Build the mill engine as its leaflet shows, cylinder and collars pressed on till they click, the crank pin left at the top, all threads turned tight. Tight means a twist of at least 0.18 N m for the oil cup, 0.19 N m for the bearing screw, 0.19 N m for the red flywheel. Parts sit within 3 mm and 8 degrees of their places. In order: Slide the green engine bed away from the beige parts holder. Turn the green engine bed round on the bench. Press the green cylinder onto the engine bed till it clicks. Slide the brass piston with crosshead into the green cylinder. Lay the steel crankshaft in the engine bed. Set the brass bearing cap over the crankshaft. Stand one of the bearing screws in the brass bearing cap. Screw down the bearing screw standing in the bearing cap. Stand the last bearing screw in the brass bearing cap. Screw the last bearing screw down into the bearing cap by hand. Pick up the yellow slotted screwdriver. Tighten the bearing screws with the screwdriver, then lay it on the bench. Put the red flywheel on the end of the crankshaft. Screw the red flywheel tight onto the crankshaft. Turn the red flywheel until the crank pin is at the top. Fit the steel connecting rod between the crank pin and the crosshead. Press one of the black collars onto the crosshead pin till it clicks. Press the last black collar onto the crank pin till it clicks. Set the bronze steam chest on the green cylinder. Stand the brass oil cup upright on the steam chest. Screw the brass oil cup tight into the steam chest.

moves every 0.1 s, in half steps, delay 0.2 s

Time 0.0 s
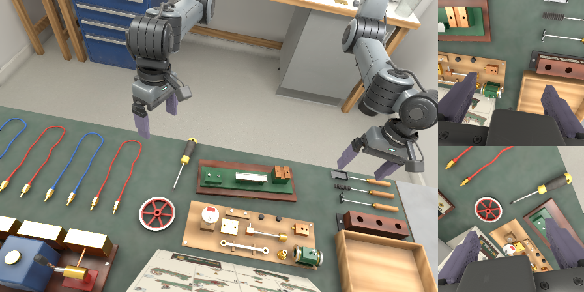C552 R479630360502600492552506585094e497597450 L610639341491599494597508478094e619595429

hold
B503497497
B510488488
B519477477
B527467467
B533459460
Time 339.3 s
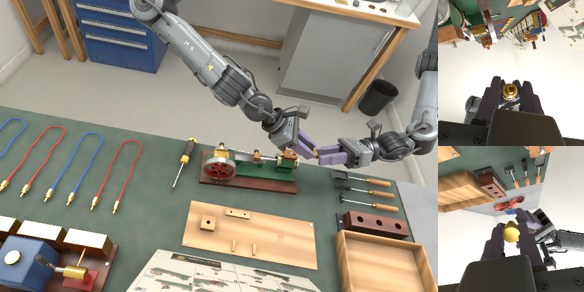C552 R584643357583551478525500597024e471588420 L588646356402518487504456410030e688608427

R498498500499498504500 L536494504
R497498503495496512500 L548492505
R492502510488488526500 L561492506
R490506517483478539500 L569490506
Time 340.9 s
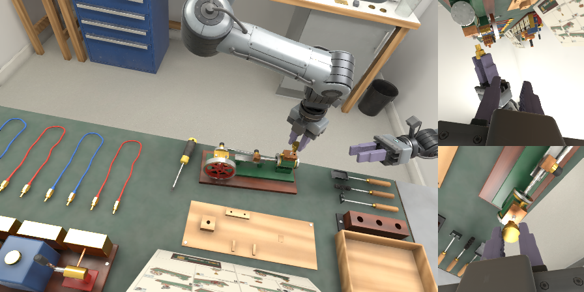C552 R580655372506600499433505574024e505570375 L615643358402518487504456410030e704598433

hold
hold
R502502500499500502500
R504506499497500505500e518490491
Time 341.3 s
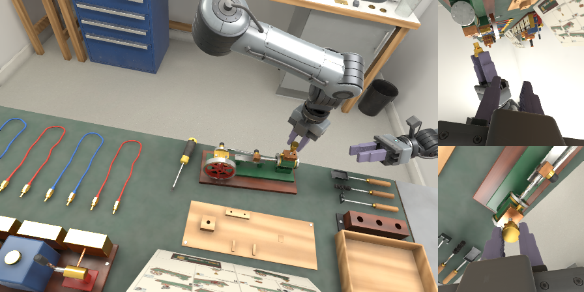C552 R579656372500600500429500571024e509568372 L615643358402518487504456410030e704598432

R504508499e516484488
R500506498e508486492
Re501494498
R500500500
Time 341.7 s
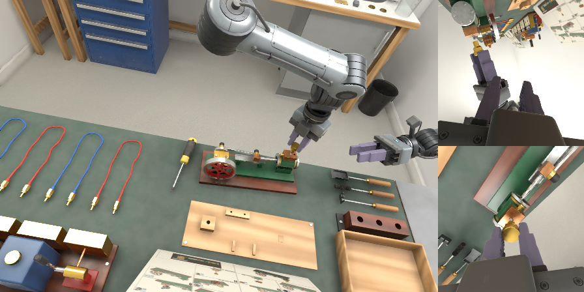C552 R580657372498600499429500571024e512566371 L615643358402518487504456410030e704598432

hold
hold
R500500500e501492496
R500502500e506486492
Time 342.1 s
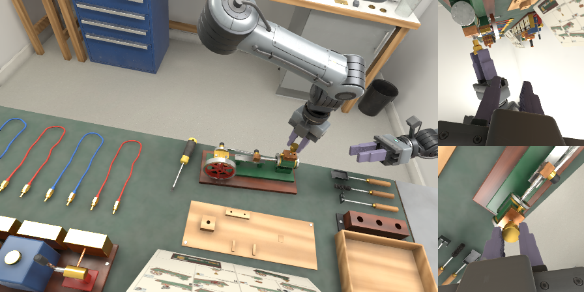C552 R580658372498600499429500571024e512565370 L615643358402518487504456410030e704598432

R502504500e507490494
R500506500e507488494
Re504484493
R500502500
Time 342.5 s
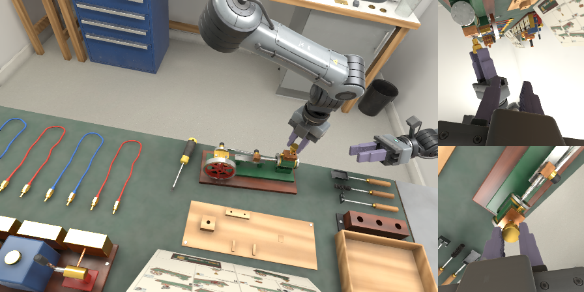C552 R580659372498600499429500571024e513563369 L615643358402518487504456410030e704598432

R500502500
hold
hold
hold
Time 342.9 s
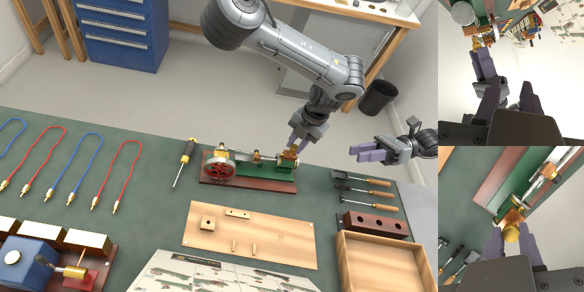C552 R580659372498600499429500571024e514562368 L615643358402518487504456410030e704598432

R500502500
R500504500
R500506500
R500506500
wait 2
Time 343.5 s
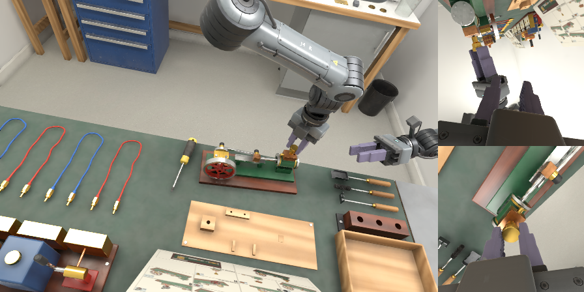C552 R580660372498600499429500571024e514562368 L615643358402518487504456410030e704598432

R500500500
hold
hold
hold
R500500500500500500512
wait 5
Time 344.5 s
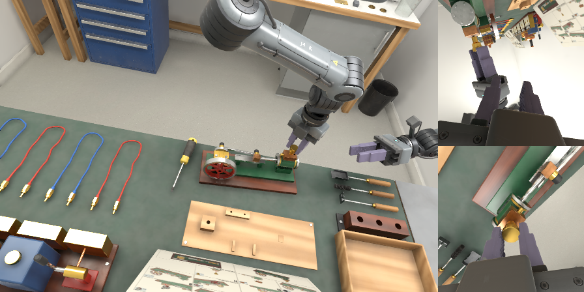C552 R580660372498600499429500571027e514562368 L615643358402518487504456410030e704598432

hold
R500500500501500498500
R500500500503500497464
R500502500501500498500
hold
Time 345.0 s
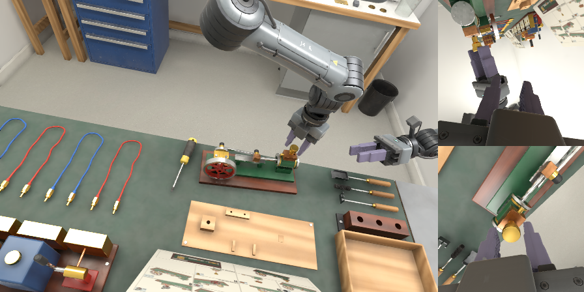C552 R580660372499600499429500571036e513562369 L615643358402518487504456410030e704598432

R500500500
hold
hold
hold
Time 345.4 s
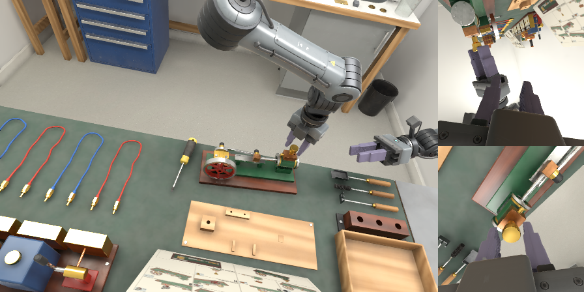C552 R580660372500600500429500571028e512562369 L615643358402518487504456410030e704598432

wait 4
R500502500
R500504500500518500500
R500504500500562500500e497506503
R500504500500598500500e499506502
R500504500500612500500e500504502
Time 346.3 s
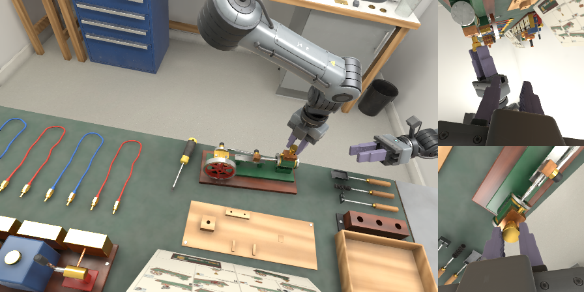C552 R580660372500600500433500574024e512562369 L615643358402518487504456410030e704598432

R500504500500616500500e500504502
R500504500500616500500e501496498
R500504500500614500500e500502500
R500504500500614500500e500502500
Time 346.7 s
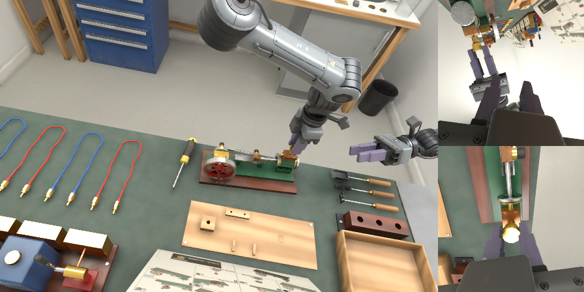C552 R580660372500600500506500600024e512563369 L615643358402518487504456410030e704598432

R500504500500616500500e499506502
R500504500500616500500e498500500
R500504500500616500500e499504502
R500504500500614500500e500500500
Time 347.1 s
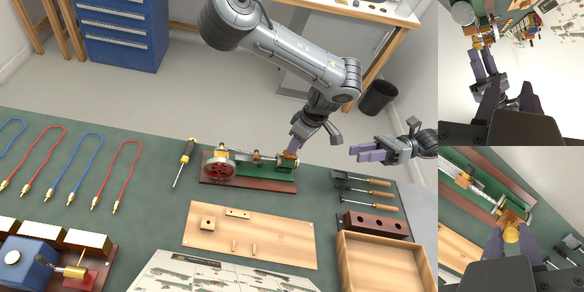C552 R580660372500600500579500561024e512563369 L615643358402518487504456410030e704598432

R500504500500614500500e499506502
R500504500500614500500e500504502
R500504500500616500500e499506502
R500504500500616500500e500500500
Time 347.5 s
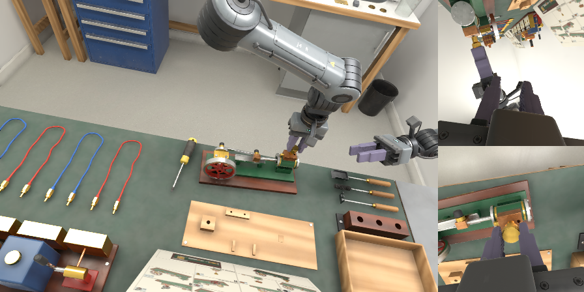C552 R580660372500600500600500490024e512563369 L615643358402518487504456410030e704598432

R500504500500614500500e499504502
R500504500500614500500e500504502
R500504500500616500500e499506502
R500504500500614500500e502500500
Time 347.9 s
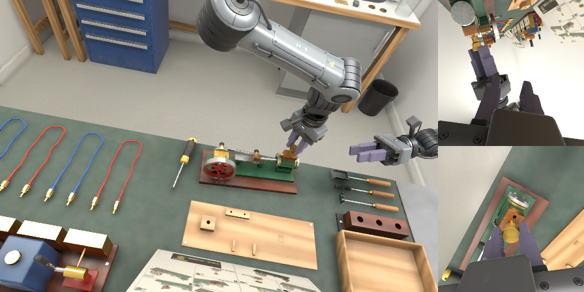C552 R580660372500600500549500413024e512563369 L615643358402518487504456410030e704598432

R500504500500616500500e500504502
R500504500500616500500e500502500
R500504500500616500500e499506502
R500504500500614500500
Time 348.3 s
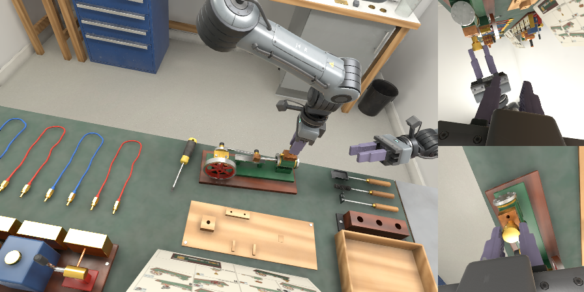C552 R580660372500600500465500406024e512564370 L615643358402518487504456410030e704598432

R500504500500596500500
R500504500500554500500
hold
hold
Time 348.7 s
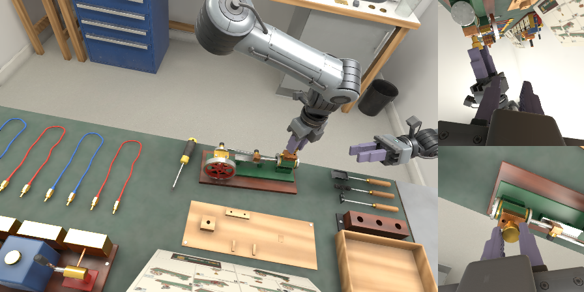C552 R580660372500600500408500460024e511567371 L615643358402518487504456410030e704598432

R500504500500500500512
R500502500
hold
R500500500
R500500500500498500500
R500500500500464500500e504484493
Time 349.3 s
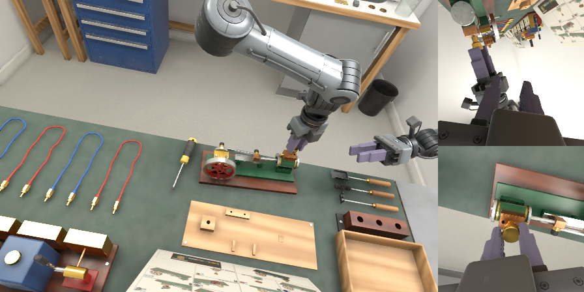C552 R580660372500600500406500467024e511567371 L615643358402518487504456410030e704598432

R500500500500420500500
R500500498500398500500
R500500500500394500500e509470486
R500500500500394500500
